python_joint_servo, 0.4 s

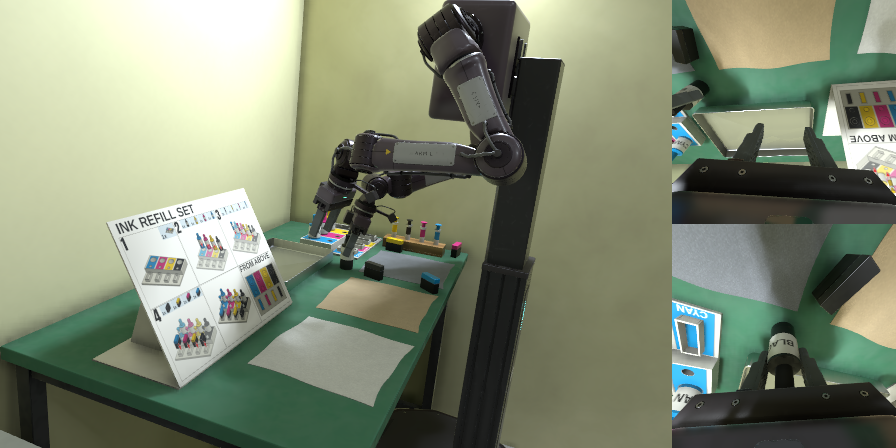R joints -6 8 -49 89 11 -61 9, 343 37 57, 27 16 -95, -51 86 0, 39. L joints -38 14 10 126 -41 -62 39, 320 253 170, 34 -3 -94, 8 100 0, 55. Torso joints 944. Base. Camera -248 1350 499, 42 -87 -25, -89 -45 9
right.servo_j([-0.113, 0.143, -0.860, 1.555, 0.196, -1.064, 0.154])
right.gripper.move(0.039)
left.servo_j([-0.669, 0.243, 0.177, 2.206, -0.707, -1.085, 0.684])
left.gripper.move(0.055)
torso.move(0.944)
base.move(0.000, 0.000, 0.000)

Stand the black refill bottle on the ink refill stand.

right.servo_j([-0.116, 0.157, -0.861, 1.610, 0.202, -1.108, 0.149])
right.gripper.move(0.033)
left.servo_j([-0.670, 0.244, 0.177, 2.207, -0.706, -1.085, 0.683])
